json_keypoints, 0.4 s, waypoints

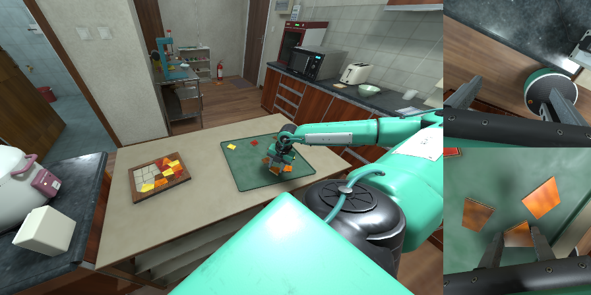R 336 -562 854, 0 0 -100, -96 -29 1, 45. L 498 463 1057, 0 0 -100, 0 -100 0, 110. Base. Head -37 42. Camera 120 -51 1429, 59 -45 -67, -61 -79 0
{"right": {"points": [336.8, -561.5, 973.8, 367.3, -552.5, 853.6, 305.2, -571.4, 854.0]}, "left": {"points": [498.5, 463.4, 1177.2, 498.4, 398.3, 1057.2, 498.2, 528.3, 1057.1]}, "base": [0.0, 0.0, 0.000], "head": [-0.654, 0.736]}

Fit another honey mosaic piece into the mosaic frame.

{"right": {"points": [406.6, -444.1, 1014.6, 431.2, -432.1, 894.6, 382.2, -457.3, 894.7]}, "left": {"points": [498.2, 463.8, 1177.1, 498.2, 398.7, 1057.1, 498.0, 528.7, 1057.0]}, "base": [0.0, -0.1, 0.000]}
